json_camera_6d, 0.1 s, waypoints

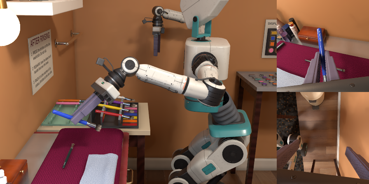R 119 -256 2154, -1 96 28, 17 -28 95, 128. L -214 90 1122, -71 69 -14, -41 -24 88, 13. Base. Camera 580, 1 -96 -28
{"right": {"position": [0.119, -0.256, 2.154], "rotation": [-0.985, -0.056, 0.161, 0.170, -0.278, 0.945], "gripper": 0.128}, "left": {"position": [-0.214, 0.090, 1.122], "rotation": [-0.569, -0.685, -0.455, -0.412, -0.242, 0.879], "gripper": 0.013}, "base": [0.000, 0.000, 0.000]}

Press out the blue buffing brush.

{"right": {"position": [0.119, -0.255, 2.154], "rotation": [-0.985, -0.057, 0.161, 0.171, -0.279, 0.945], "gripper": 0.128}, "left": {"position": [-0.196, 0.104, 1.051], "rotation": [-0.499, -0.720, -0.482, -0.468, -0.244, 0.850], "gripper": 0.000}, "base": [0.000, 0.000, 0.000]}
